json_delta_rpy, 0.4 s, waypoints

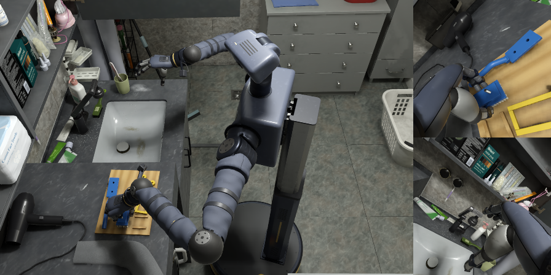R 550 -150 1204, 48 13 -87, 84 23 50, 96, tips 15 -12 123, 21 106 124, 4 106 125, -13 107 122, -28 104 102. L 438 416 1068, 0 0 -100, -97 -25 0, 37, tips 15 -18 125, 24 -71 126, 6 -71 125, -9 -41 58, -21 -40 53. Base. Camera -105 980 2323, 22 -60 -77, -95 -30 -3

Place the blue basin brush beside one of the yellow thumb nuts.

{"right": {"position": {"x": -0.4, "y": -0.3, "z": 0.1}, "thumb": {"thumb_x": -0.1, "thumb_y": 0.1, "thumb_z": 0.0}, "index": {"index_x": 0.0, "index_y": -0.1, "index_z": 0.0}, "middle": {"middle_x": 0.0, "middle_y": -0.1, "middle_z": 0.0}, "ring": {"ring_x": 0.0, "ring_y": -0.1, "ring_z": 0.0}, "little": {"little_x": 0.0, "little_y": -0.1, "little_z": 0.0}}, "left": {"position": {"x": 13.3, "y": -41.5, "z": 43.5}, "rotation": {"roll": 0.0, "pitch": -0.1, "yaw": 0.2}, "grip": 0.23, "thumb": {"thumb_x": 1.0, "thumb_y": -9.0, "thumb_z": -1.0}, "index": {"index_x": -1.1, "index_y": 5.0, "index_z": -1.0}, "middle": {"middle_x": 0.2, "middle_y": 2.7, "middle_z": -0.7}, "ring": {"ring_x": -0.1, "ring_y": -0.3, "ring_z": -0.6}, "little": {"little_x": 0.3, "little_y": -0.2, "little_z": 0.0}}}
